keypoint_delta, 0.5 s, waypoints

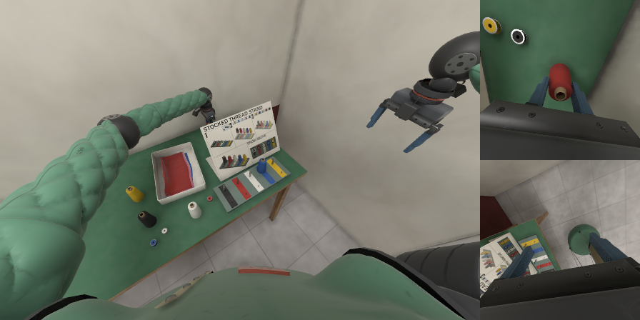R 451 333 371, 0 100 0, 43 0 -90, 110. L -200 677 852, 0 100 0, -55 0 84, 42. Base. Head -8 50. Camera 745, 0 77 64, 100 0 0

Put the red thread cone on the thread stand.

R500500500 L514322467503501496497501506 B500500500
